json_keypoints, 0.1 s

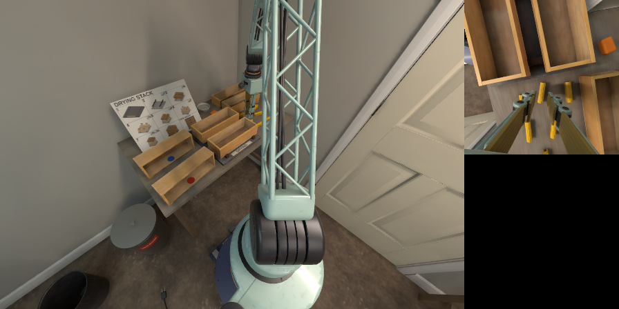R 593 -531 86, 0 1 -100, 94 -34 0, 32. Base. Camera 36 156 690, 47 -45 -76, -69 -72 0
{"arm": {"points": [593.5, -532.2, 206.4, 569.1, -522.0, 86.5, 617.8, -539.8, 86.3]}, "base": [0.0, 0.0, 0.000]}

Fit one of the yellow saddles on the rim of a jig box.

{"arm": {"points": [593.5, -531.3, 194.9, 569.3, -522.4, 74.9, 617.7, -540.7, 74.9]}, "base": [0.0, -0.1, 0.000]}
